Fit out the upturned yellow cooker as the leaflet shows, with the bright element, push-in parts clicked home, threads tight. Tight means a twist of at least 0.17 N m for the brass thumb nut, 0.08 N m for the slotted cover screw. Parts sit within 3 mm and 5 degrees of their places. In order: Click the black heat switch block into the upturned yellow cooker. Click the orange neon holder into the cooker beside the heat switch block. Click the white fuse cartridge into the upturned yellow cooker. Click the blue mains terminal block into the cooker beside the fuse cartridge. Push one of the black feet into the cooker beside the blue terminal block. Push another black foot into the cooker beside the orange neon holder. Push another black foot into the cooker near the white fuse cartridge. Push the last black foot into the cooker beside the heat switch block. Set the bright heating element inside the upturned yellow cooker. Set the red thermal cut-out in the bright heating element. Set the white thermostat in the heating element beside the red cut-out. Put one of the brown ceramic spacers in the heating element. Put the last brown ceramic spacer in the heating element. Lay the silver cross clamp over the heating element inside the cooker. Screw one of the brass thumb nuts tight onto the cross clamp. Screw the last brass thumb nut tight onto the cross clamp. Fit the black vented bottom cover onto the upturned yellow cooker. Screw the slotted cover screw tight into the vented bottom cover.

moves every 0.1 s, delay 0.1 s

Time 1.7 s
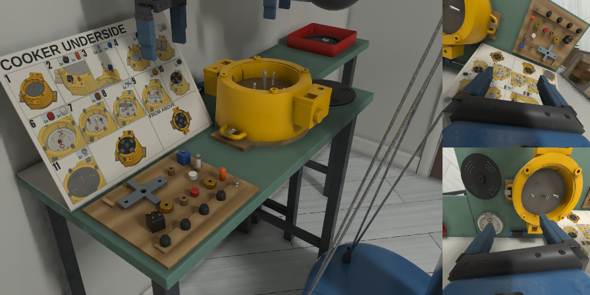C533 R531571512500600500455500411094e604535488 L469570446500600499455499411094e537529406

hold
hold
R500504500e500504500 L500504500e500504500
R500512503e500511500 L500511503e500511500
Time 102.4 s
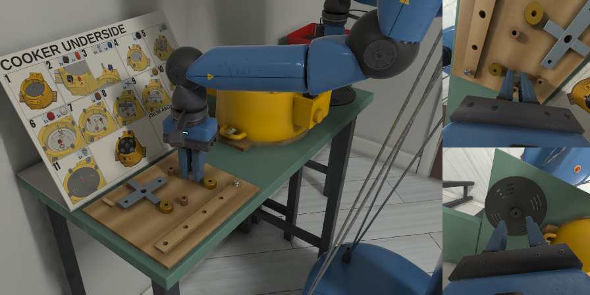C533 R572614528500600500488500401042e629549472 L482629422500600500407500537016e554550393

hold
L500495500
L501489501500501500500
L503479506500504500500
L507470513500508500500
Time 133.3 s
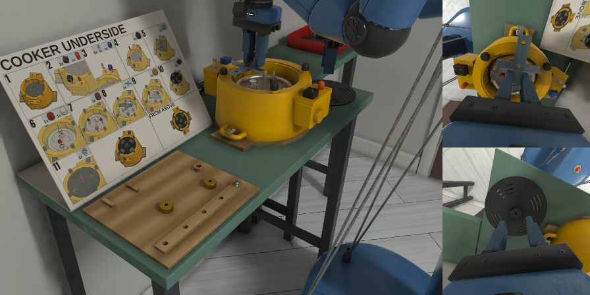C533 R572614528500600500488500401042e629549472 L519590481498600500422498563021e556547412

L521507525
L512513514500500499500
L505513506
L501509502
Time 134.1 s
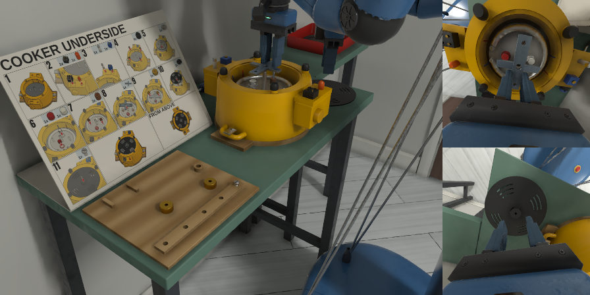C533 R572614528500600500488500401042e629549472 L527596491500600500422500563021e557545417

L500501500
L499503500
L499504500501500500500
L500505500
L500505500
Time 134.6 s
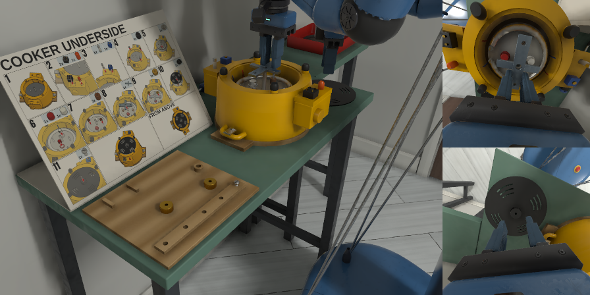C533 R572614528500600500488500401042e629549472 L527598491500600501422499562021e557546416

L500504500
L500504500
L501505500
L500505500
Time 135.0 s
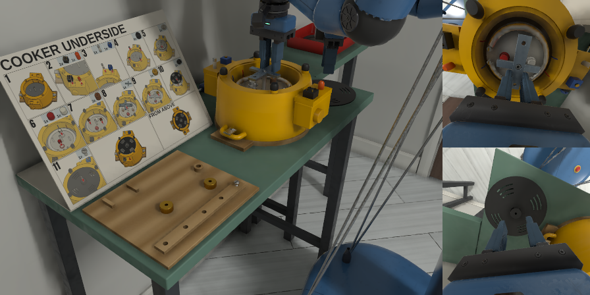C533 R572614528500600500488500401042e629549472 L527600491500600501422499563021e557546416

L500505500
L500504500
L500504500
L500505499
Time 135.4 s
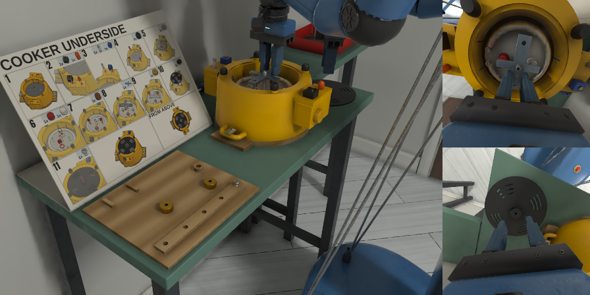C533 R572614528500600500488500401042e629549472 L527602491500600501422499563021e557546416

L500505500
L500504500
L500504500
L500505500
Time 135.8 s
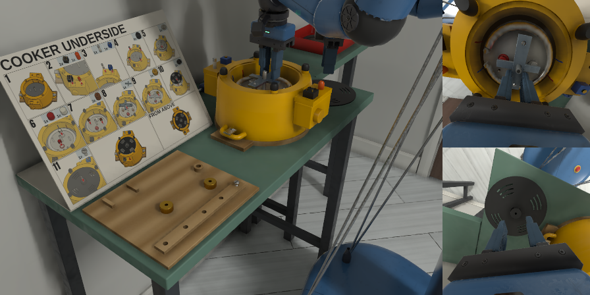C533 R572614528500600500488500401042e629549472 L526604491500600501422499563021e557546416

L500504500
L500503500
hold
hold
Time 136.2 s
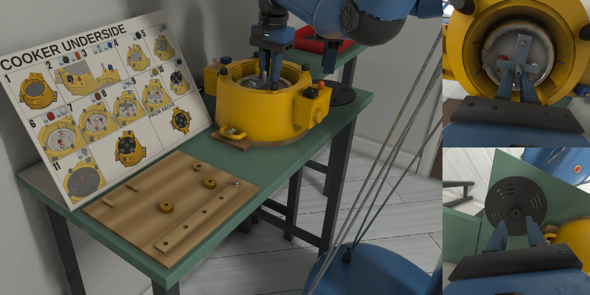C533 R572614528500600500488500401042e629549472 L526606491500600501422499562021e557546416

hold
L500500500500500499510
L500500500500500499509
hold
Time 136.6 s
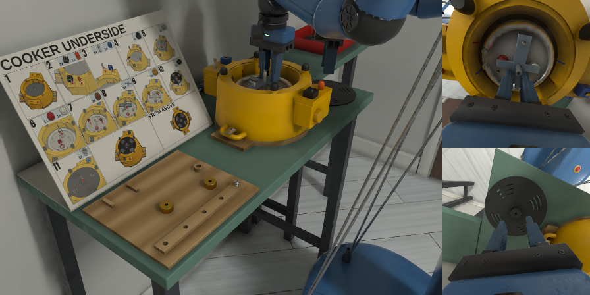C533 R572614528500600500488500401042e629549472 L526605491500600500422500562021e557545417

hold
hold
hold
L500497500
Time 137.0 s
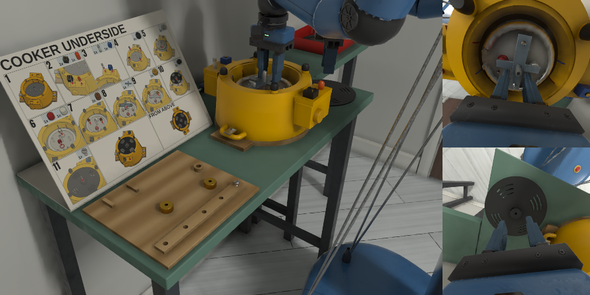C533 R572614528500600500488500401042e629549472 L526606491500600501422500562030e556545417

L501488500
L500478498500499500500
L496472490500494500500
L490471480500488500500
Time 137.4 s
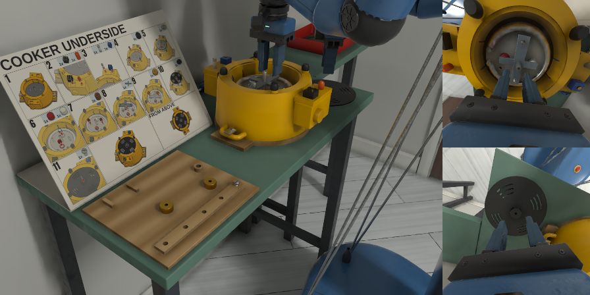C533 R572614528500600500488500401042e629549472 L526597489500600501420500559030e557546415

L485480468500482500500
L481491458499477500503
L479497454499475500500
L478499454500474500500
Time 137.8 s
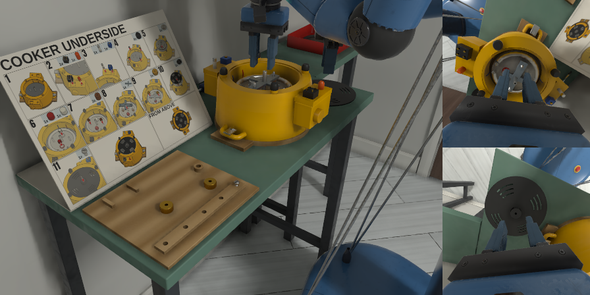C533 R572614528500600500488500401042e629549472 L517591470500600501403500526033e558549405

L479504455500474500500
L480510457499475500500
L480517458499475500500
L481522459499474500500
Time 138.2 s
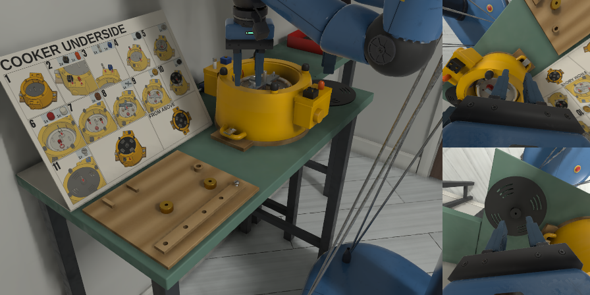C533 R572614528500600500488500401042e629549472 L508595453500600501400500491033e562551394

L481524460499474500500
L481524460499475500503
L481523460499475501500
L481523461499474501500
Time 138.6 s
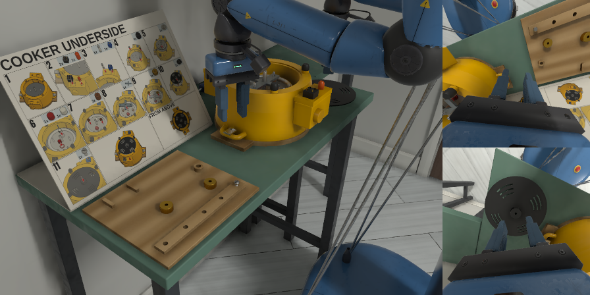C533 R572614528500600500488500401042e629549472 L500606435500600500412500453036e565551389

L482523461500475500500
L483523462500476500500
L485521469499480501500
L489519478499485501500
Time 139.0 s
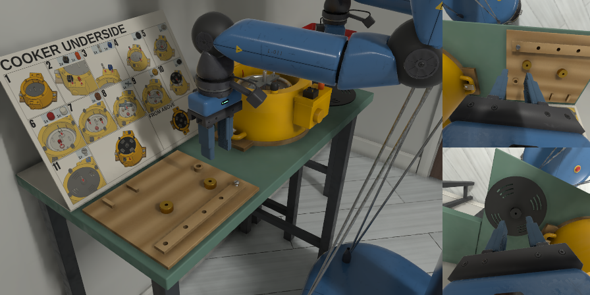C533 R572614528500600500488500401042e629549472 L492617418500600500436500423036e566551388

L494518488500492500500
L498516496
L499509499
L500503500
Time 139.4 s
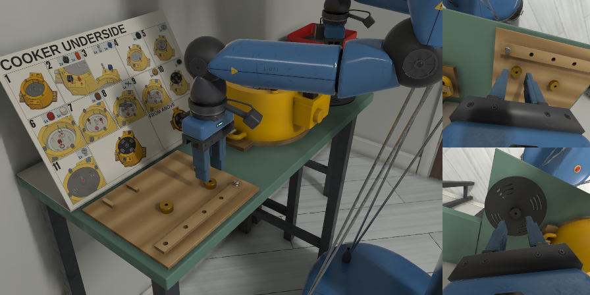C533 R572614528500600500488500401042e629549472 L491623416500600500440501420036e565551389

hold
hold
L500507500
L500515500
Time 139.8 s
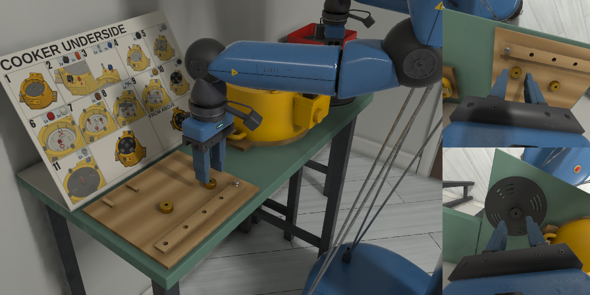C533 R572614528500600500488500401042e629549472 L491624416500600500439500420036e565551389

L500515500
L500510500
L500505500
hold
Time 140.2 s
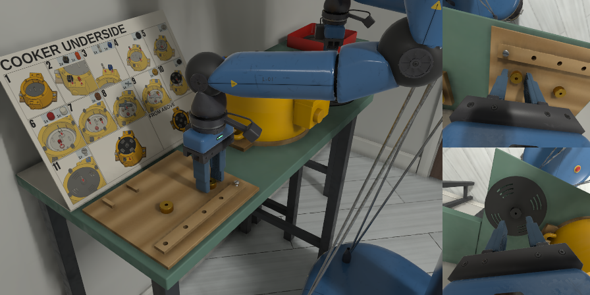C533 R572614528500600500488500401042e629549472 L491629416500600500439500420036e564551389

hold
L500499500500500500464
hold
hold
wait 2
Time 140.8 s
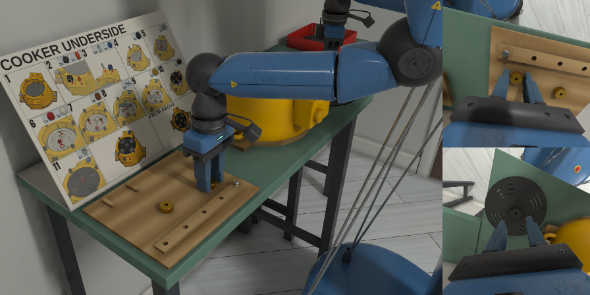C533 R572614528500600500488500401042e629549472 L491629416500600500439500420024e564551389

hold
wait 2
L500495500
L500489501500499500500
L503480507500495500500
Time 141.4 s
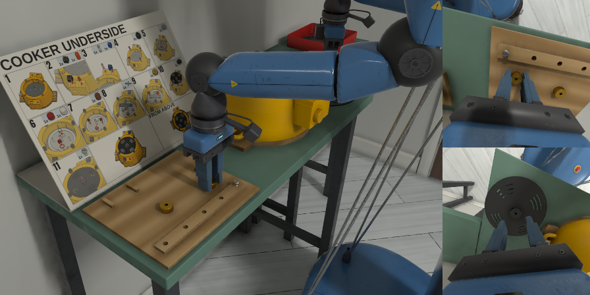C533 R572614528500600500488500401042e629549472 L491628416500600500440500420023e564551389

L508472515499491500500
L514471526499485500500
L517472534500479500500
L518473538501476500500
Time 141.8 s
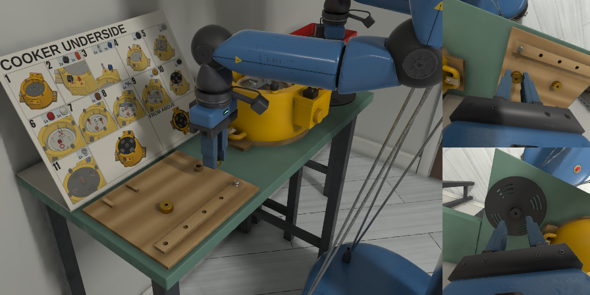C533 R572614528500600500488500401042e629549472 L495616424500600499455499411023e566551388

L519473539501476499500
L519473539500476499500
L518472539500476500500
L519473540501476500500
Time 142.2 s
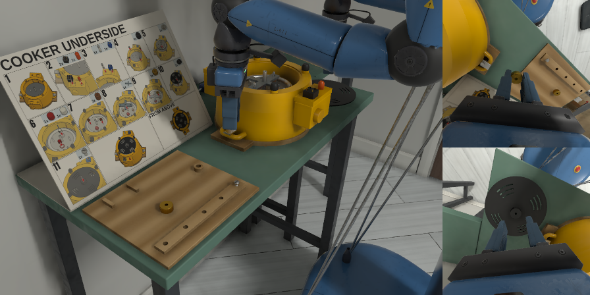C533 R572614528500600500488500401042e629549472 L503604441499600499491499400023e564551391

L519474540501475499500
L520476541500475499500
L520480542500476500500
L521487544500477500500
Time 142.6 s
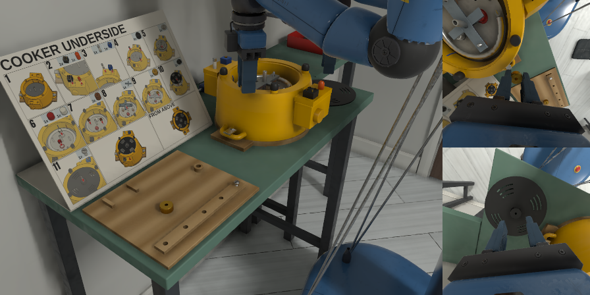C533 R572614528500600500488500401042e629549472 L513592462499600499532500405023e560550399

L522495545501477499500
L522500546501477499500
L521502545500476500500
L520504543500476500500
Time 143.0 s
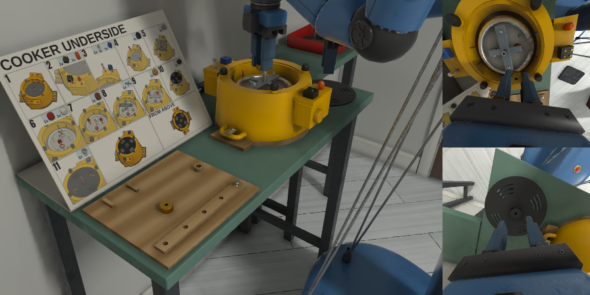C533 R572614528500600500488500401042e629549472 L522591479500600499560499420023e557547411

L519506539501479500500
L513511527501486500500
L507516514501493500500
L503514505501497500500
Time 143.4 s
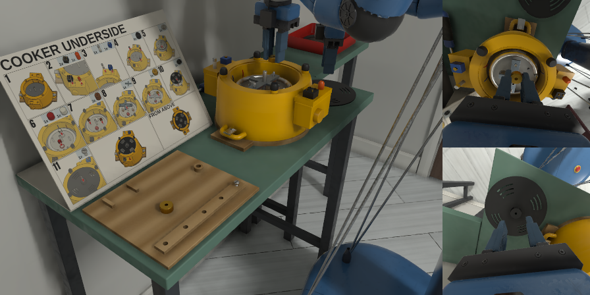C533 R572614528500600500488500401042e629549472 L529595494500600499579500438023e557544420

L500510500
L499505499
hold
L500500500
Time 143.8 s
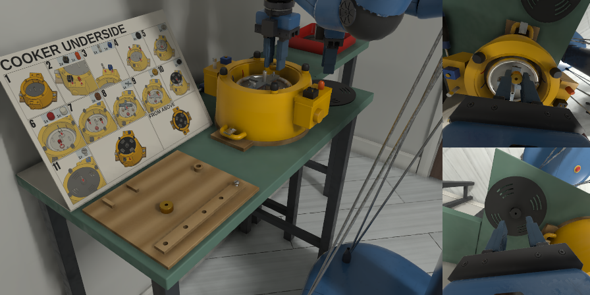C533 R572614528500600500488500401042e629549472 L529599494500600500580500440023e557544419

hold
hold
L500502500
L500505500
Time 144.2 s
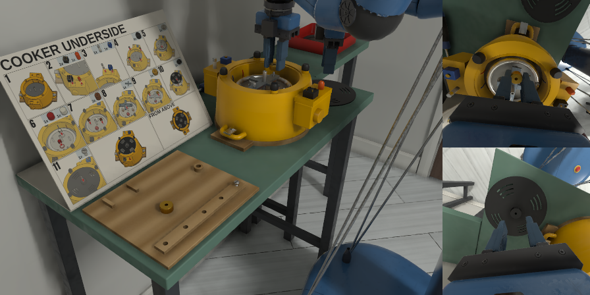C533 R572614528500600500488500401042e629549472 L529599495500600500580500440023e557544419

L500506500
L500507500
L500506500
L500503500
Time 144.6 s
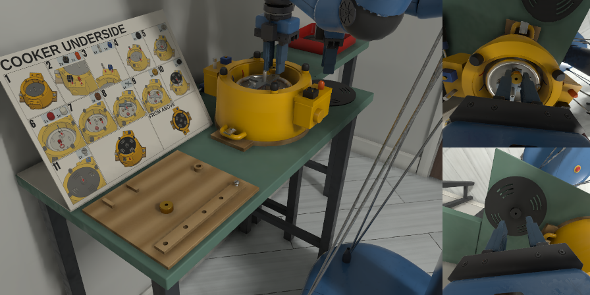C533 R572614528500600500488500401042e629549472 L529602494500600500580500440023e557544419

L500500500501500500500
hold
hold
L500500500501523500500
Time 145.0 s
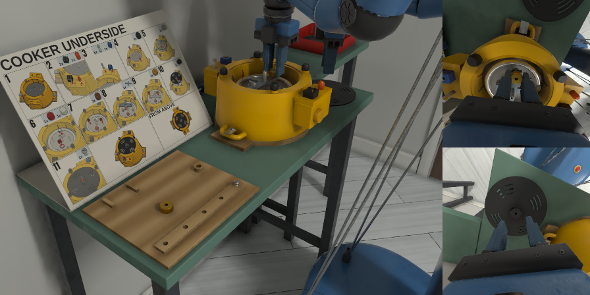C533 R572614528500600500488500401042e629549472 L529603494500600500580500440023e557545419

L500500500501547500500
L501500500501554500500
L501500500501554500500
L501500500501555500500
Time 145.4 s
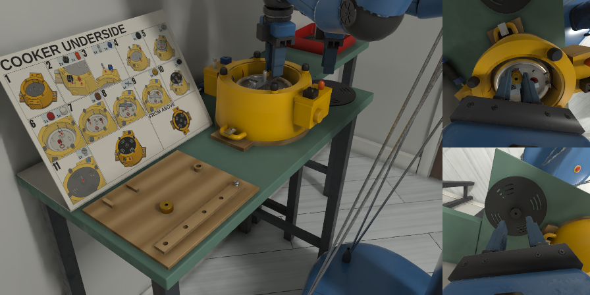C533 R572614528500600500488500401042e629549472 L529603494500600500516500401023e557545419

L501500500501555500500
L501500500501555500500
L501500500501555500500
L500500499500554500500
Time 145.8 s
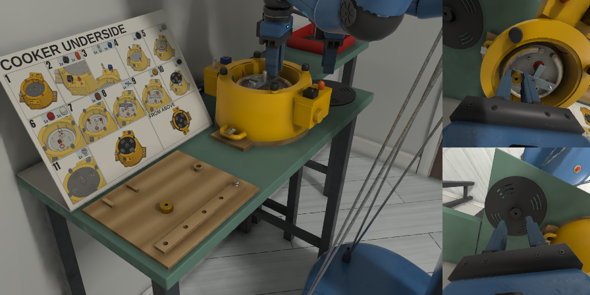C533 R572614528500600500488500401042e629549472 L529603494500600500429500430023e557545419

L500500499500554500500
L500500499500555500500
L500500499500555500500
L500500499500554499500
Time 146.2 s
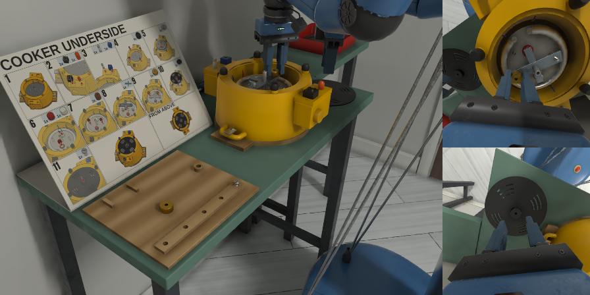C533 R572614528500600500488500401042e629549472 L529603494500600500400500506023e557545419

L500500499500554500500
L500500499500555500500
L500501499500555500500
L500501499500555500500
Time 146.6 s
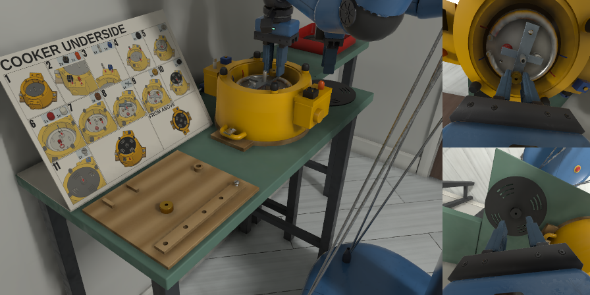C533 R572614528500600500488500401042e629549472 L529603494500600500437500578023e557545419

L499501499500554500500
L499501500500554500500
L499501500500555500500
L499501500500555500500
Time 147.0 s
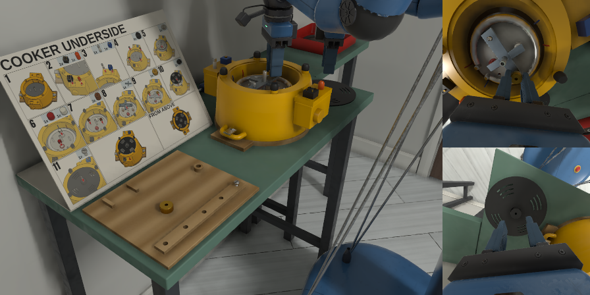C533 R572614528500600500488500401042e629549472 L529603494500600500506500600023e557544419

L499501500500555500500
L499501500500554500500
L499501500500550500510
L499501500500532500500
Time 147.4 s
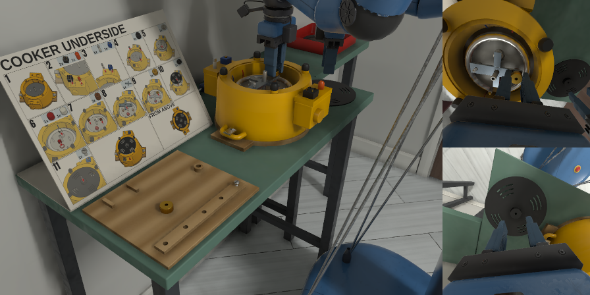C533 R572614528500600500488500401042e629549472 L529603494500600500576500565023e557544419

hold
hold
hold
hold
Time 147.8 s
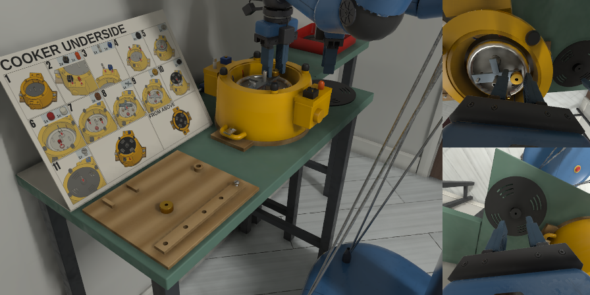C533 R572614528500600500488500401042e629549472 L529603494500600500582500557033e557544419

L501499500500496500500
L501499500500476500500
L500499500500453500500
L500500500500444500500
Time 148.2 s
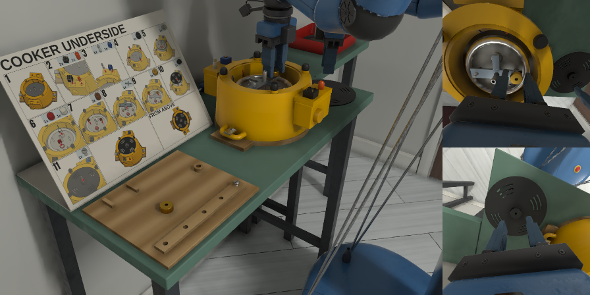C533 R572614528500600500488500401042e629549472 L529603494500600500556500583033e557544419

L500500500500443500500
L501500499500442500500
L501500499500442500500
L500500500500442500500
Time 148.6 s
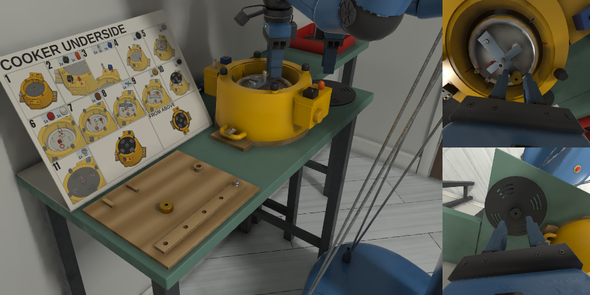C533 R572614528500600500488500401042e629549472 L529603494500600500471500596033e557545419

L500499501500442500500
L500499500500442500500
L500500500500442500500
L500500500500442500500
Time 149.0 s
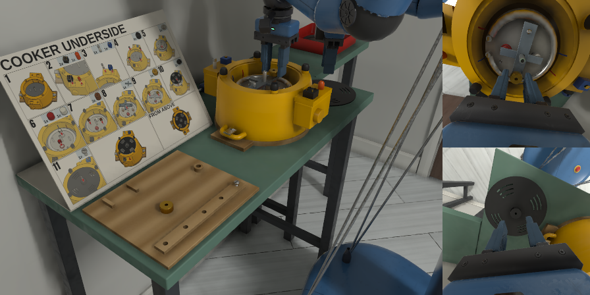C533 R572614528500600500488500401042e629549472 L529603494500600500407500538033e557545419

L500499500500442500500
L500499500500442500500
L500500500500442500500
L500500500500443500500
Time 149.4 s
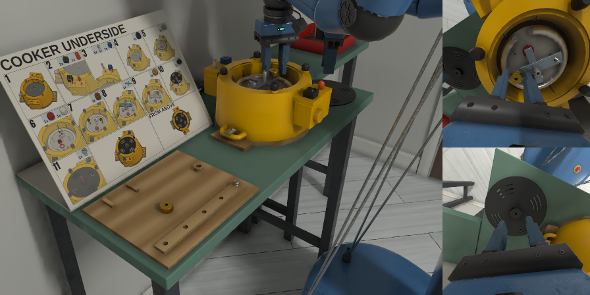C533 R572614528500600500488500401042e629549472 L529603494500600500412500452033e557545419

L500500500500443500500
L500500500500442500500
L501500500500442500500
L501499500500442500500
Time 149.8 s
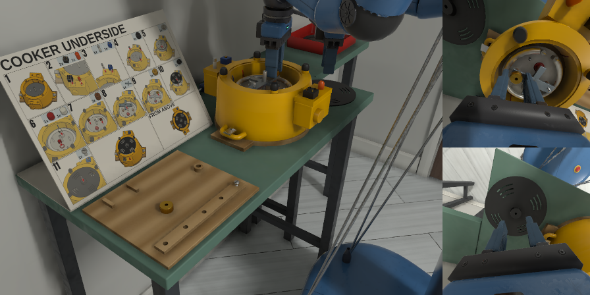C533 R572614528500600500488500401042e629549472 L529603494500600500481500402033e557545419

L500499500500442500500
L499500500500442500500
L500500499500442500500
L500500499500442500500
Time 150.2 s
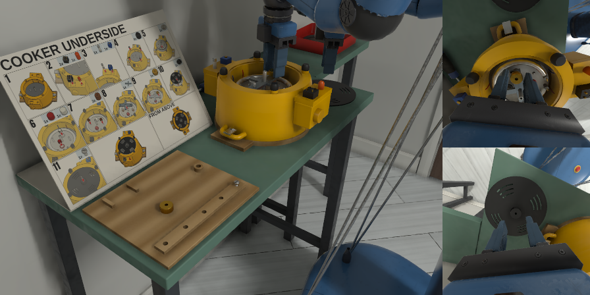C533 R572614528500600500488500401042e629549472 L529603494500600500565500424033e557544419

L500500500500442500500
L500500500500442500500
L500500500500446500485
L500500500500467500500
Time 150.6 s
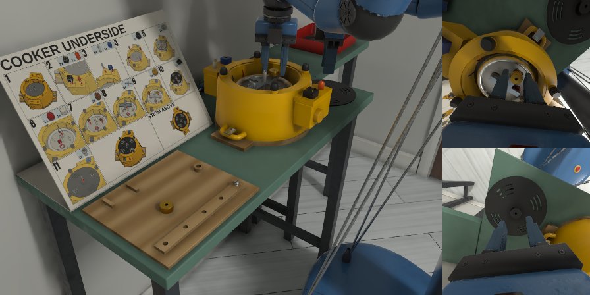C533 R572614528500600500488500401042e629549472 L529603494500600500600500500033e557544419

L500500500500489500500
hold
hold
L500499500
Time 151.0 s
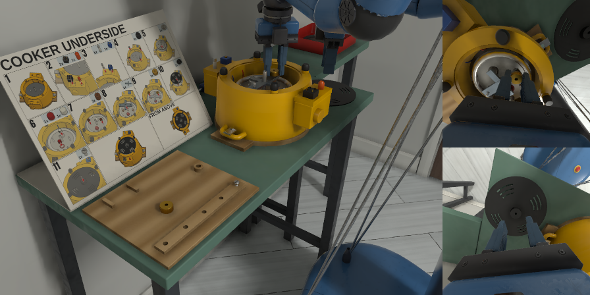C533 R572614528500600500488500401042e629549472 L529603494500600500600500510023e557544419

hold
L500499500500500501492
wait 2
L500499500500525500500
L500500500500550500500
L500500500500557500500
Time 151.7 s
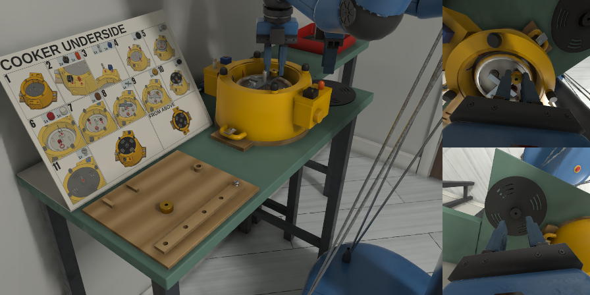C533 R572614528500600500488500401042e629549472 L529603494500600500596500473023e557544419

L500500500500557500500
L500500500500558500500
L500500500500558500500
L500500500500558500500
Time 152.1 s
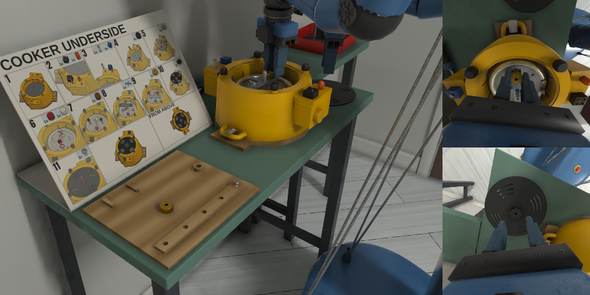C533 R572614528500600500488500401042e629549472 L529603494500600500540500408023e557544419

L500500500500558499500
L500500500500558499500
L500500500500558500500
L500500500500558500500
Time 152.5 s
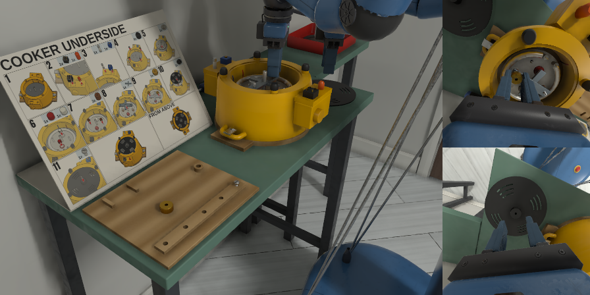C533 R572614528500600500488500401042e629549472 L529603494500600500454500411023e557545419

L500500500500558500500
L500500500500558500500
L500500500500558500500
L500500500500558500500
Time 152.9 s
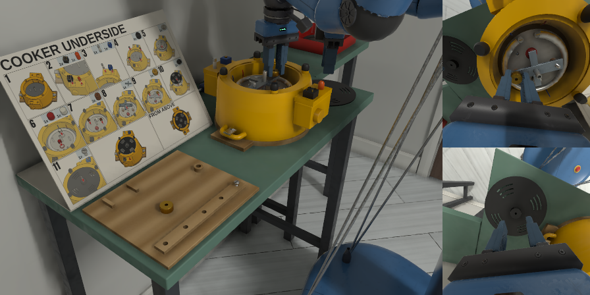C533 R572614528500600500488500401042e629549472 L529603494500600500402500480023e557545419

L500500500500558500500
L500500500500558500500
L500500500500558500500
L500500500500558500500
